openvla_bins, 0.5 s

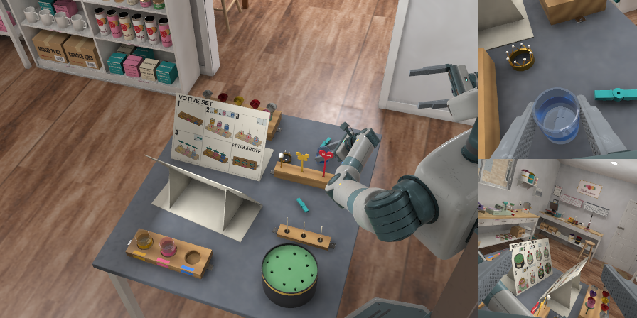R 599 -237 1664, -99 9 11, -2 -85 52, 128. L 354 -21 2119, -56 21 80, 52 -66 54, 55. Base. Camera 1634, -6 -66 -75

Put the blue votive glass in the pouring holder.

128 128 128 128 128 128 255 116 89 86 128 128 128 93 128 128 128
